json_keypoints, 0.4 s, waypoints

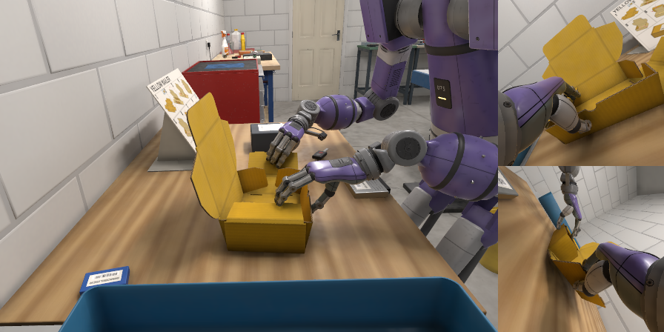R 424 -131 851, 64 28 -72, 24 81 53, 0, tips 17 38 124, 23 51 126, 5 50 124, -12 47 121. L 435 124 858, 44 -11 -89, -88 15 -45, 63, tips 18 -27 125, 21 -104 125, 5 -107 126, -12 -106 123. Base. Camera 650 695 1210, -16 -90 -39, -98 19 -4
{"right": {"points": [347.8, -163.8, 937.2, 421.9, -138.7, 845.6, 426.8, -122.5, 856.2], "thumb": [16.8, 37.7, 124.0], "index": [23.2, 51.2, 125.6], "middle": [4.6, 49.9, 124.1], "ring": [-12.3, 47.2, 121.0]}, "left": {"points": [382.9, 136.9, 964.8, 398.6, 130.5, 838.9, 472.0, 118.0, 876.3], "thumb": [18.2, -27.2, 125.1], "index": [20.8, -104.1, 124.8], "middle": [5.0, -106.9, 125.6], "ring": [-11.7, -106.1, 122.7]}, "base": [0.0, 0.0, 0.000]}

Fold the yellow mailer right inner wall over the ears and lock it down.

{"right": {"points": [342.2, -182.4, 933.5, 415.2, -160.6, 840.3, 420.3, -144.1, 850.4], "thumb": [15.5, 60.6, 114.0], "index": [19.3, 36.6, 119.5], "middle": [4.7, 46.5, 122.4], "ring": [-12.0, 46.0, 121.4]}, "left": {"points": [383.3, 137.6, 968.3, 398.9, 130.5, 842.5, 472.2, 118.4, 879.6], "thumb": [18.2, -28.1, 125.1], "index": [20.9, -106.3, 123.8], "middle": [4.5, -106.2, 125.3], "ring": [-12.1, -105.1, 123.0]}, "base": [0.0, -0.1, 0.000]}
